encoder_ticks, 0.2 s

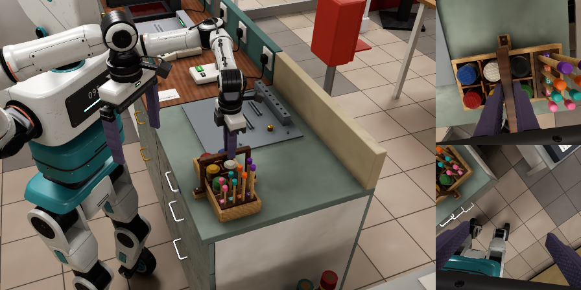R joints 152 25 -123 82 -37 100 -135, 411 -158 422, 0 0 -100, 0 -100 0, 128. L joints 101 36 -96 94 99 -90 -76, 486 170 157, 0 1 -100, 73 -69 0, 17. Torso joints 400. Base. Camera 905 -733 1024, -35 68 -64, 89 45 -1
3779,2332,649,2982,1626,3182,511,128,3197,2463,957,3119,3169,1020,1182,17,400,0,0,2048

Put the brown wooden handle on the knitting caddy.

3779,2333,649,2983,1626,3181,511,128,3189,2464,955,3122,3163,1026,1183,0,400,0,0,2048
